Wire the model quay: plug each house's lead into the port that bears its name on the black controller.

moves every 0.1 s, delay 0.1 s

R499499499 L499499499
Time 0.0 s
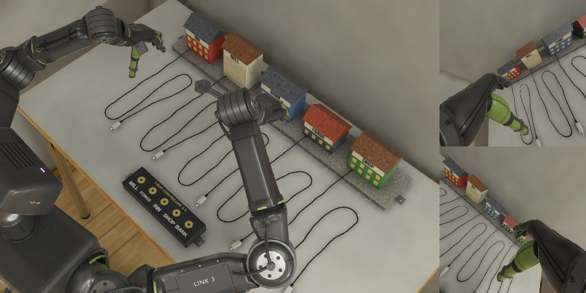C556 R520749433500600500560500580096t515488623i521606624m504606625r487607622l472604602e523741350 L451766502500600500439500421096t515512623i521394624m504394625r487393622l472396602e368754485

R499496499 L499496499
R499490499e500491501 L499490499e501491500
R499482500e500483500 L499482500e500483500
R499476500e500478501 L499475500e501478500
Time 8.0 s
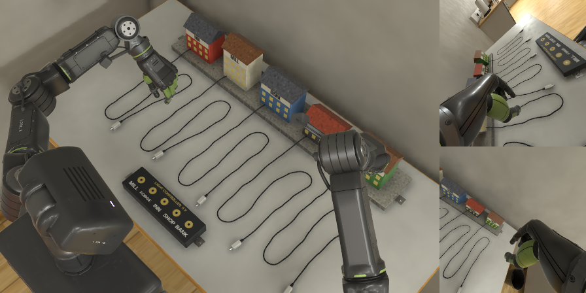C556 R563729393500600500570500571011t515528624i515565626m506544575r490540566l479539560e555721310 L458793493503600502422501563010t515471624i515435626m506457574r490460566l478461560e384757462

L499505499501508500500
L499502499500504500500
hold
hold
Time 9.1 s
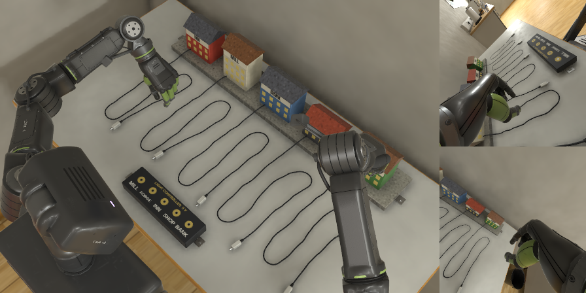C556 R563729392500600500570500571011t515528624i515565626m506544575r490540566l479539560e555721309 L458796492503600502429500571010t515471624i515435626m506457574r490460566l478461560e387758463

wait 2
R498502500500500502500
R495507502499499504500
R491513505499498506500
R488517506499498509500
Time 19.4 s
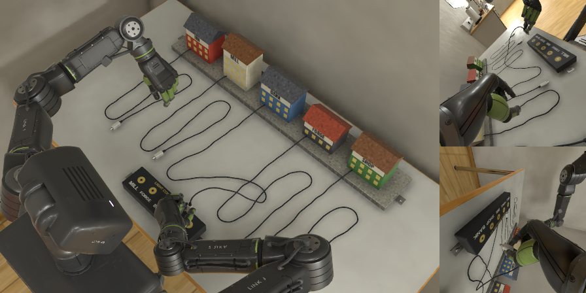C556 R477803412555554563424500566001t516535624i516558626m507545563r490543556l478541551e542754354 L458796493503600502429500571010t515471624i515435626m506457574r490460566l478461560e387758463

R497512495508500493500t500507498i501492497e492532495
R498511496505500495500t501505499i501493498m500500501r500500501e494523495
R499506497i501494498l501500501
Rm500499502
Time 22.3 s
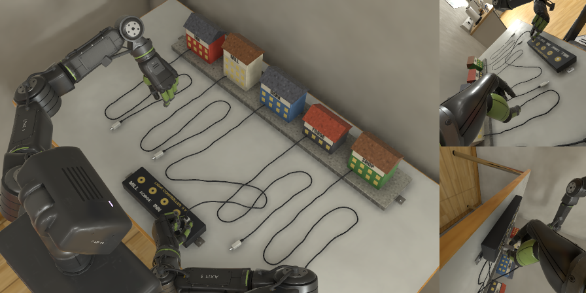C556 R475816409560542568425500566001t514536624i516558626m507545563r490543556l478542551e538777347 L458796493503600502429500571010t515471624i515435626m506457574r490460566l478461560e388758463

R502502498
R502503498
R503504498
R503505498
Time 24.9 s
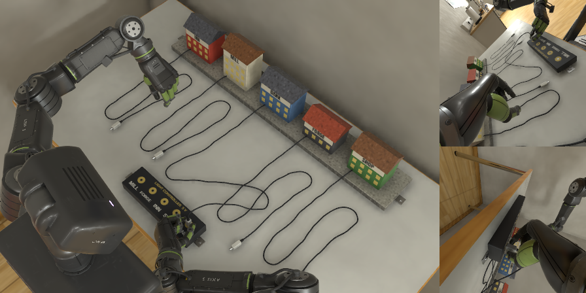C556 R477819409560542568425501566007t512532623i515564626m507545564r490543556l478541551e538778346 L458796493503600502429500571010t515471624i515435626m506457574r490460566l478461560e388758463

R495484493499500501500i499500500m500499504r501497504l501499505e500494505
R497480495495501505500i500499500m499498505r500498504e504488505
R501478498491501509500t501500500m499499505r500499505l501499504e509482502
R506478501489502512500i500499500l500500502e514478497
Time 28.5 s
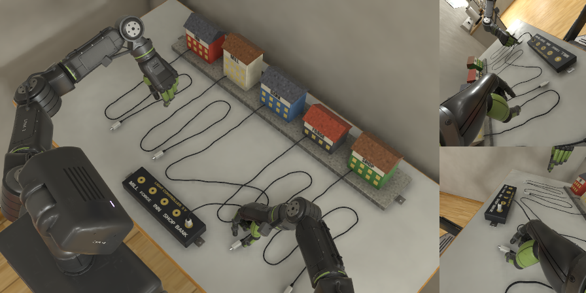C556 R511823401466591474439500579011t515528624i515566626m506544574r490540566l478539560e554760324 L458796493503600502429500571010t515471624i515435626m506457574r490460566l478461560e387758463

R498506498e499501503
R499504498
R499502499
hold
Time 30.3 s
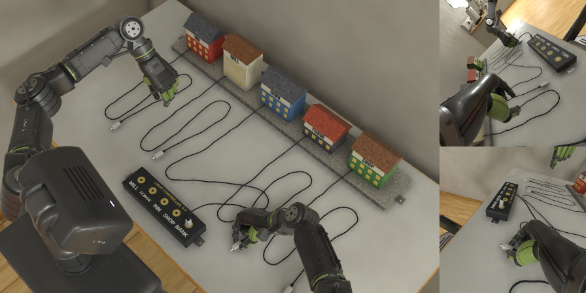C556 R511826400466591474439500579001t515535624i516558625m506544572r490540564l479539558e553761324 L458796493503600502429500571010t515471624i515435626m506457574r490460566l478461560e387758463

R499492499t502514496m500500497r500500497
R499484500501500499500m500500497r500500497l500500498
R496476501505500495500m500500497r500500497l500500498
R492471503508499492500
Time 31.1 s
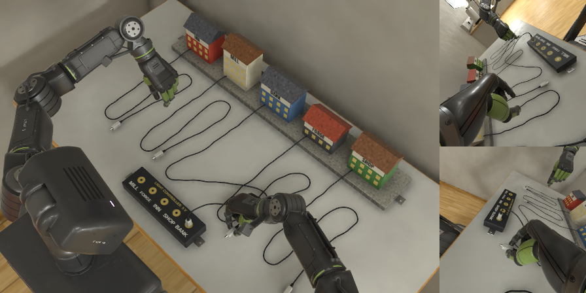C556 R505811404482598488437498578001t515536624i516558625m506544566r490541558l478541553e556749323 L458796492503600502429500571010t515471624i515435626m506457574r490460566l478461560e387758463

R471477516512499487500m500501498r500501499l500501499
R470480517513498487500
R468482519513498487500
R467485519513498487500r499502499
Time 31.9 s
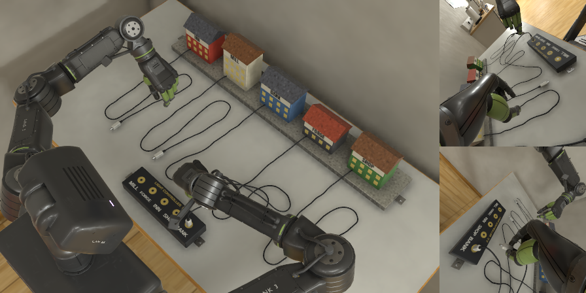C556 R480796421520595523432496573001t515536624i516558625m506545563r490543556l478542551e547736348 L458796493503600502429500571010t515471624i515435626m506457574r490460566l478461560e387758463

R469499515513498487500
R471501514513498487500
R472504512513498487500
R474506510513498487500e469517528 Le501501500
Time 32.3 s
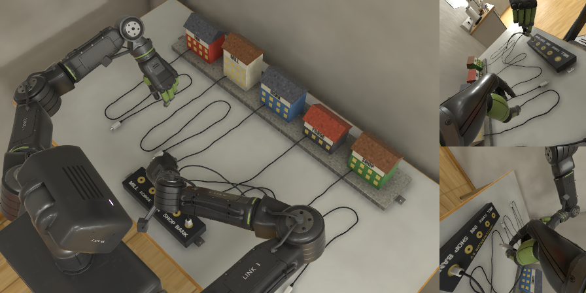C556 R467795429537584541429497571001t515536624i516558625m506545563r490543556l478542551e536739364 L458796493503600502429500571010t515471624i515435626m506457574r490460566l478461560e387758463

R477509507513498487500e470527522
R478512505513498487500e473533517
R481515503513498487500e474533513
R484517501513498487500e476534508
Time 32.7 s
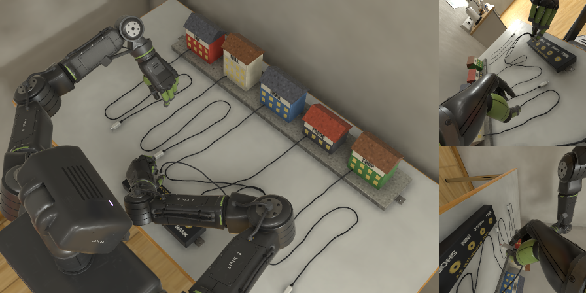C556 R457799434550566556427498568001t515536624i516558625m506545563r490543556l478542551e523750374 L458796493503600502429500571010t515471624i515435626m506457574r490460566l478461560e387758463

R488517499511498489500e480533503
R491516497509498491500e485530499
R494515496506499494500e490529495
R496513497504499496500e493526493
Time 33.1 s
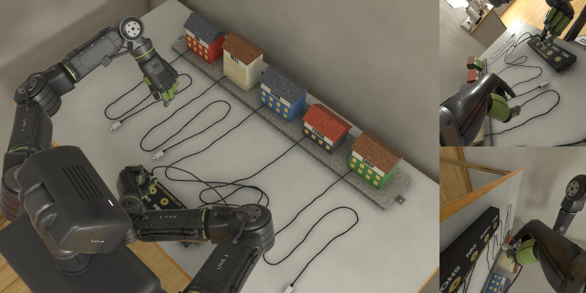C556 R452806435558547566425500566001t515536624i516558625m506545563r490543556l478542551e515764375 L458796493503600502429500571010t515471624i515435626m506457574r490460566l478461560e387758463

R498507498e497515495
R499502498
hold
hold
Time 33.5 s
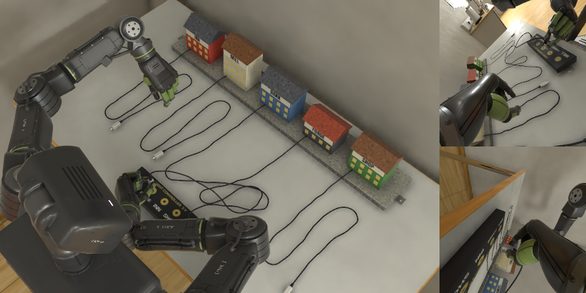C556 R450810435560542568425500566001t515536624i516558625m506545563r490543556l478542551e513771373 L458796493503600502429500571010t515471624i515435626m506457574r490460566l478461560e387758463

R500502498
R500506498e499511495
R500508498e499516492
R500507498e499514493
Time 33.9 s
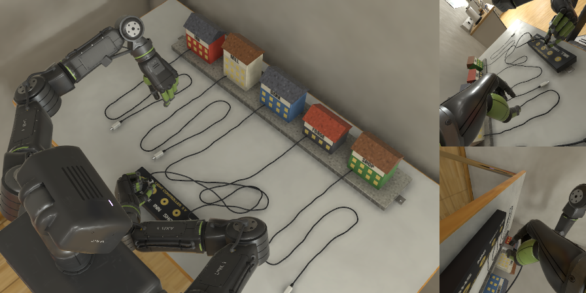C556 R450811434559542568425500566001t515536624i516558625m506545563r490543556l478542551e513773372 L458796493503600502429500571010t515471624i515435626m506457574r490460566l478461560e387758463

R500505498e499512494
R500505499e499512494
R500504499e499511494
R500503499e499510494
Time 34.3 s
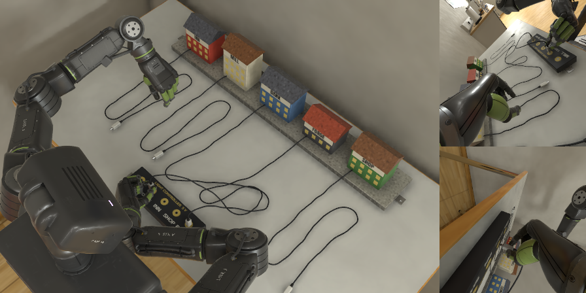C556 R450814434559543568425500566001t515536624i516558625m506545563r490543556l478542551e513779369 L458796493503600502429500571010t515471624i515435626m506457574r490460566l478461560e387758463

R500503498e499509494
R500503498e499509494
R501503498e499510493
R501503498e499510493
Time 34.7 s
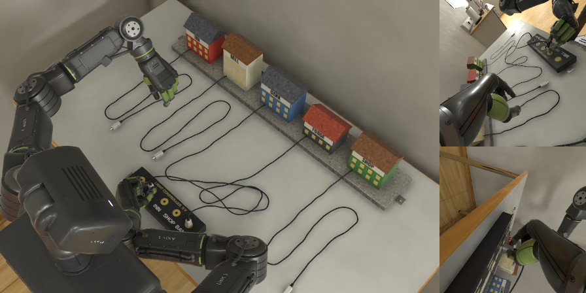C556 R450815434559542569424500566001t514536624i516558625m506545563r490543556l478542551e513783367 L458795493503600502429500571010t515471624i515435626m506457574r490460566l478461560e387758463

R501503498
hold
Rt504513495
hold
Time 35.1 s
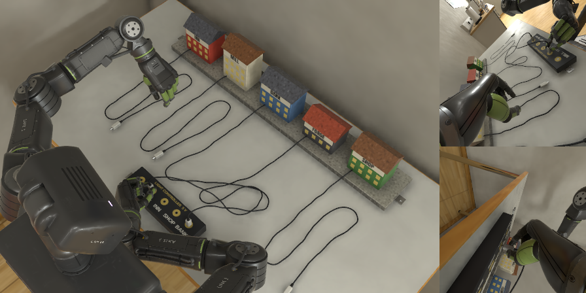C556 R450816434559542569424500566001t514536624i516558625m506545563r490543556l478542551e513785365 L458796492503600502429500571010t515471624i515435626m506457574r490460566l478461560e388758463

Rt505516494i503483493
Rt505524490i505475489
R502503499t505525490i505475488e499507495
Ri505475488e499511492
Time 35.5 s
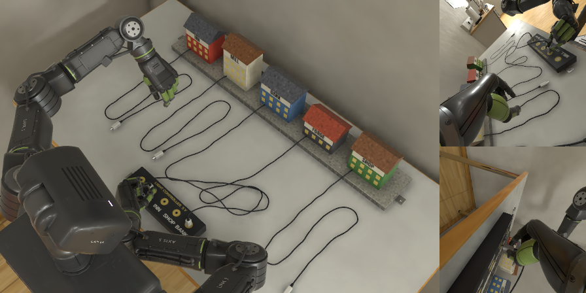C556 R450816434559542569424500566001t515536624i516558625m506545563r490543556l478542551e513785365 L458796493503600502429500571010t515471624i515435626m506457574r490460566l478461560e388758463

hold
R502503499e499508493
R503504499e498510491
R503505498e499510491
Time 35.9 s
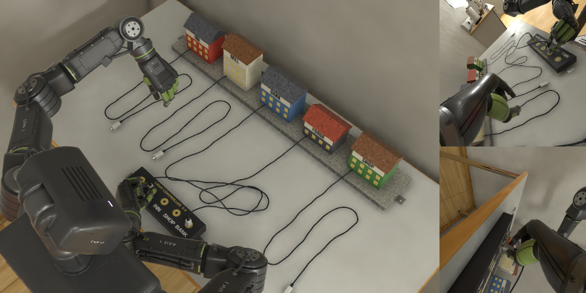C556 R450816434559542569424499565000t514536624i516558625m506545563r490543556l478542551e512789362 L458795492503600502429500571010t515471624i515435626m506457574r490460566l478461560e388758463

R503506498e499509492
R504507498e499509492
R505508498e499509492
R505509498499501500500e499509491
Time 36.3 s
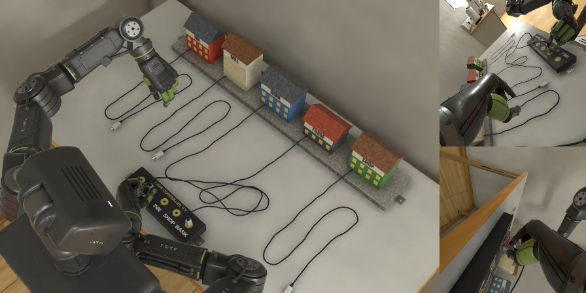C556 R450816434559542569424499565000t514537624i516558625m506545563r490543556l478542551e512793359 L458796492503600502429500571010t515471624i515435626m506457574r490460566l478461560e388758463

R505509498e499509491
R505510499e498509491
R505511499t505524489e498509491
R505512499e498508491
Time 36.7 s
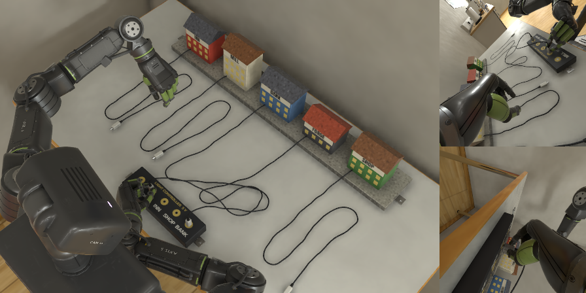C556 R451817434559541569424498565000t513537623i516559625m506545563r490543556l478542551e511796355 L458795492503600502429500571010t515471624i515435626m506457574r490460566l478461560e388758463

R505512499e498508491
R505511499e497508491
Re498508492
hold
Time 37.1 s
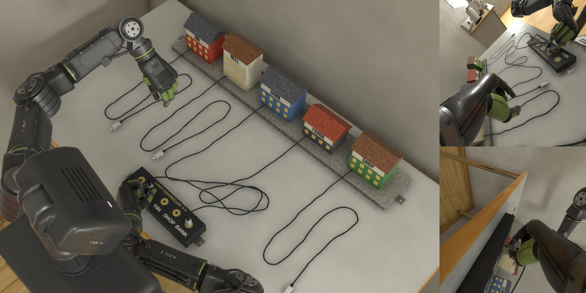C556 R451818434559541570424498565000t509539622i516560625m506545563r490543556l478542551e509799352 L458795492503600502429500571010t515471624i515435626m506457574r490460566l478461560e388758463

hold
hold
R504508498
hold
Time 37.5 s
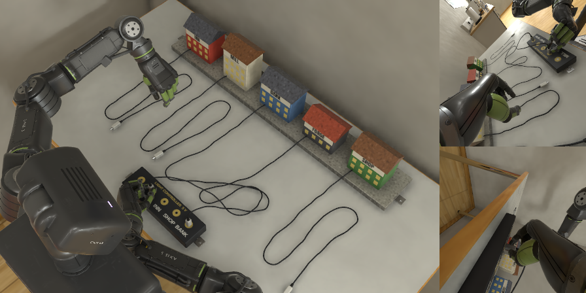C556 R451818434559541569424498565000t510539623i516560625m506545563r490543556l478542551e509800351 L458795492503600502429500571010t515471624i515435626m506457574r490460566l478461560e388758463

hold
R504506498t504512496i502486495e499503496
R503504498t499500500i500499500e497505494
R502502499t500498500i500502500e495506494
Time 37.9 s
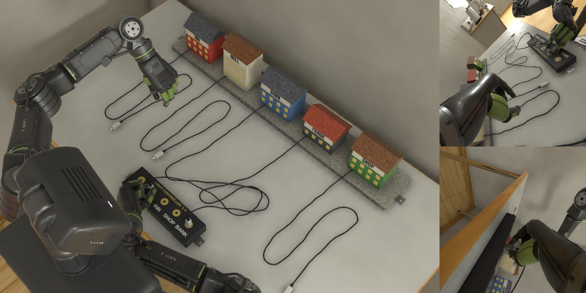C556 R451818434559541569425498566000t509539622i515561626m506545563r490543556l478542551e509801351 L458795492503600502429500571010t515471624i515435626m506457574r490460566l478461560e388758463

R501500500t501496500i500503500e494506495
R499497499t503493500i500504499m500500502r500499502l500499501e494506496
R497496498t504492501m500498506r501496503l501498505e493506496
R494490495t504494502i500501500m500499504r500499505l500499503e490508493
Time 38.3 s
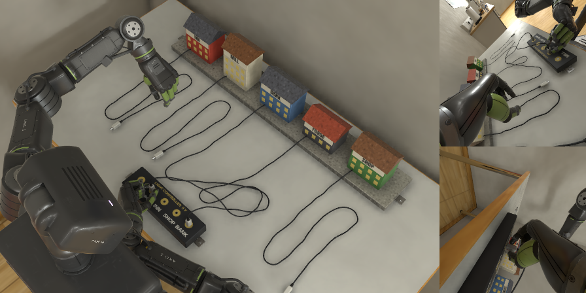C556 R451819434560542568425500566007t510533623i515565625m506545564r490542557l478541552e507803348 L458796493503600502429500571010t515471624i515435626m506457574r490460566l478461560e388758463

R493484492499500501500t503497501m500498505r500499503l501498503e488509492
R495482490495500504500m500498504r500501505l501498503e491505498
R499480491491500508500m500499504
R504478492488500510500r500501503
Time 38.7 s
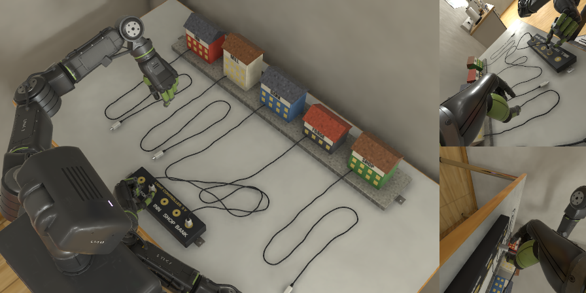C556 R449813431558548566425500566010t514529624i515566626m507542571r490541563l479538557e503807346 L458796492503600502429500571010t515471624i515435626m506457574r490460566l478461560e388758463

R510477491486499511500t501500501m500501502r500500502l500500501e511487513
R517478489485499511500l500500501e524478516
R524479487486500511500t501500500m500501502e533474513
R531482485486500512500r500499501l500501501e533480502
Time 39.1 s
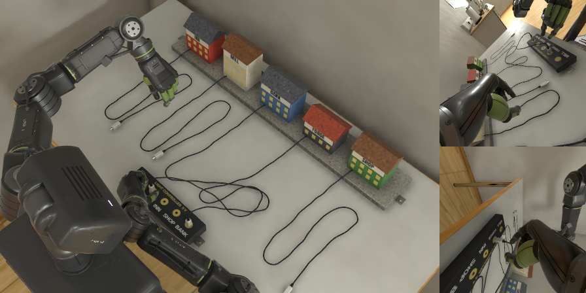C556 R454804427547569555424500565011t515528625i515566626m507543573r490541565l479538558e508801351 L458796493503600502429500571010t515471624i515435626m506457574r490460566l478461560e388758463

R537484483485500512500e531487491
R543487480485500511500l500501501
R547490479486500511500
R548494478487500510500
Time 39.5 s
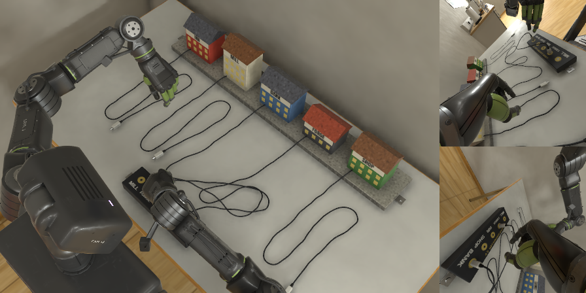C556 R470799418533586539423501564011t515528624i515566626m507543574r490540566l478539559e523794347 L458796493503600502429500571010t515471624i515435626m506457574r490460566l478461560e387758463

R549496478487500510500
R549497477488500509500
R548499477489500509500
R548501477489500509500
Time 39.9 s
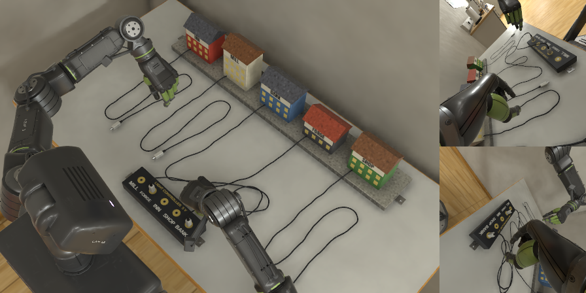C556 R490797408520595523423501564011t515528624i515566626m507543574r490540566l478539559e536790333 L458796493503600502429500571010t515471624i515435626m506457574r490460566l478461560e387758463

R548502477489500508500
R548502477489500508500
R548503476489499508500
R547505475489499508500e507492479
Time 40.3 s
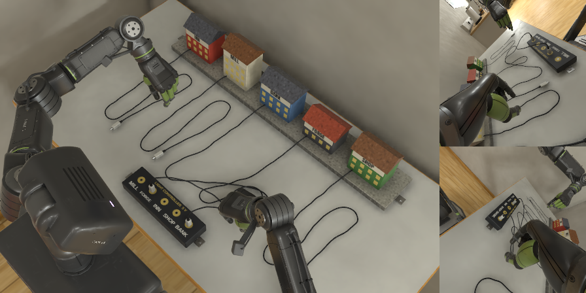C556 R511798397507600507423500563011t515528624i515566626m507543574r490540566l478539559e543785318 L458796493503600502429500571010t515471624i515435626m506457574r490460566l478461560e387758463

R547506476489500509500
R547508475488500509500
R545509475488500509500 L500499499
R543512475487499510500
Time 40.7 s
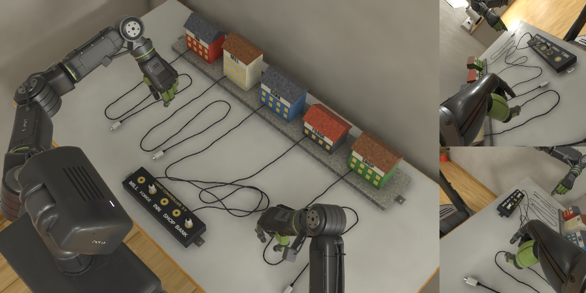C556 R531802386493599491422500563011t515528624i515566626m507543574r490540566l478539559e546782310 L458796493503600502429500571010t515471624i515435626m506457574r490460566l478461560e387758463

R539513477486499510500e507488503
R528513481487500509500e507487505
R518512486489500508500e506488506
R509511490492499506500e504492505
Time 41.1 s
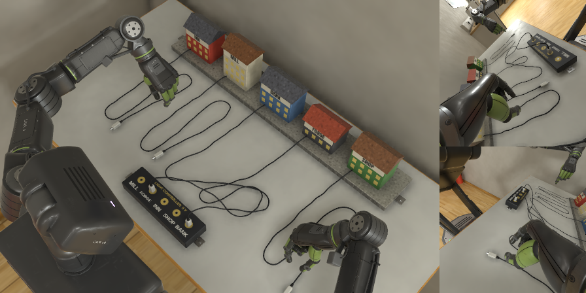C556 R545807377478594473422499562011t515528624i515566626m507543574r490540566l478539559e549777309 L458796493503600502429500571010t515471624i515435626m506457574r490460566l478461560e387758463

R503510493495500503500e502496503
hold
R500501499
hold
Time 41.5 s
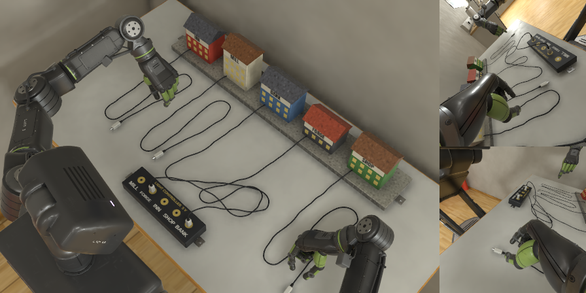C556 R546811374474591467421500562011t515528624i515566626m507543574r490540566l478539559e550775310 L458796493503600502429500571010t515471624i515435626m506457574r490460566l478461560e387758463

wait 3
R496508496500499500500
R493517493
R492523490
R492523490
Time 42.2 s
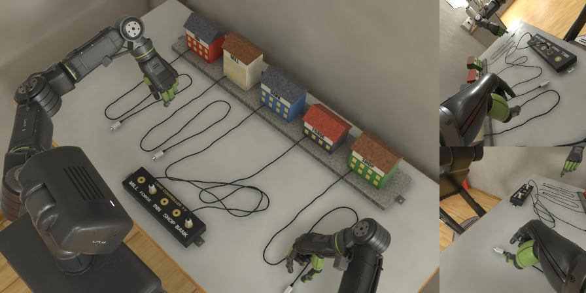C556 R545815373474591466421500561011t515528624i515566626m507543574r490540566l478539559e549776309 L458796493503600502429500571010t515471624i515435626m506457574r490460566l478461560e387758463

R493520491
R495515494
R497511496
R498507498
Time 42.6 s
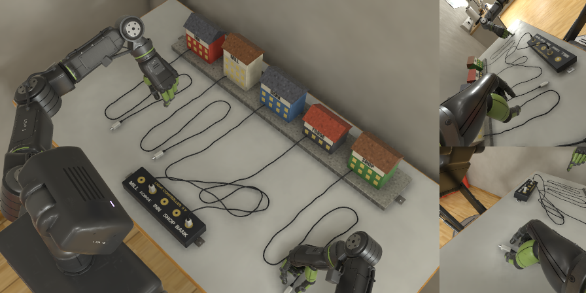C556 R542824370474591466421500561011t515528624i515566626m507543574r490540566l478539559e547780306 L458796492503600502429500571010t515471624i515435626m506457574r490460566l478461560e387758463

R499504498
R499503498
hold
hold
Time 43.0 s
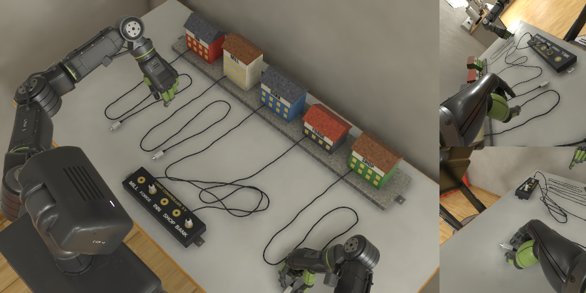C556 R542826370474591467421500561011t515528624i515566626m507543574r490540566l478539559e546781305 L458796493503600502429500571010t515471624i515435626m506457574r490460566l478461560e387758463

hold
R500500500
R500502500
hold
Ri499500500
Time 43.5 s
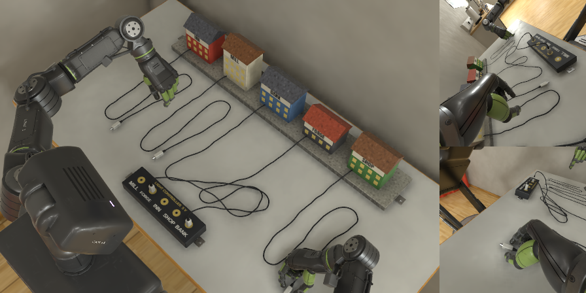C556 R541827370474591467421500561011t515528624i516565625m507543574r490540566l478539559e546781305 L458796492503600502429500571010t515471624i515435626m506457574r490460566l478461560e387758463

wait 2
R501501498t500503499i500497499
R502500497t500508498i501492498m500500498r500500498l501500499
Rt501513497i502487496m500500497r500500497l501500497
R500498498t500509498i501491498m500500497r500500497
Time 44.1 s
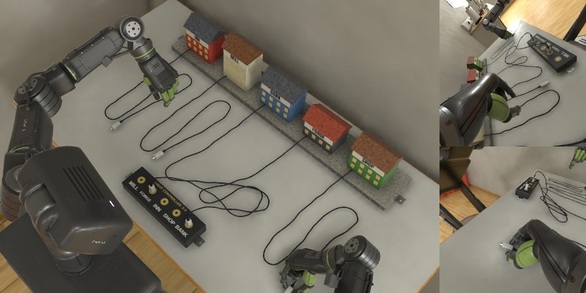C556 R542827369474591467421500561003t515533623i516560624m507543573r490540565l479539559e546781305 L458796493503600502429500571010t515471624i515435626m506457574r490460566l478461560e387758463

R499492499t500505499i500495499m500500497r500500497l501500497
R498484500501500499500t500499500i500499500m500500497r500500497
R494476503505500496500t501500500m500500497r500500497l500500498
R490472505509500493500t500503499i500497499m500500497r500500497l500500498
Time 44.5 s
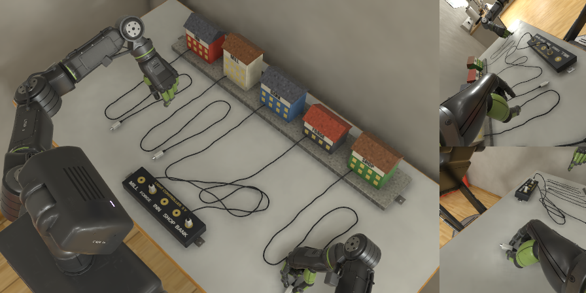C556 R542823370475591468421500561003t515533623i516559624m507544569r490540561l479539555e547780304 L458796493503600502429500571010t515471624i515435626m506457574r490460566l478461560e387758463

R483469508512500491500m500500497r500501498l500501498
R477468513513500490500m500501498
R471470518514500489500l500501499e503494494
R467474520514501489500t501504500r499501499
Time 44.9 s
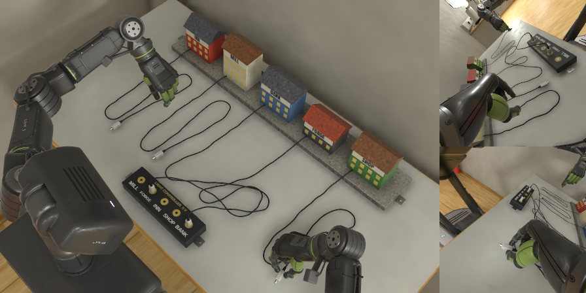C556 R534810375489598485421501561003t515534623i516559624m507544566r491541559l479540553e548777299 L458796492503600502429500571010t515471624i515435626m506457574r490460566l478461560e387758463

R463477522514501489500
R461479525515500489500t501506499i501495499m500500499r499501499l500501499
R459483526515500490500t500503499i500497499r500501499
R459486525514501490500t500505499i500495499
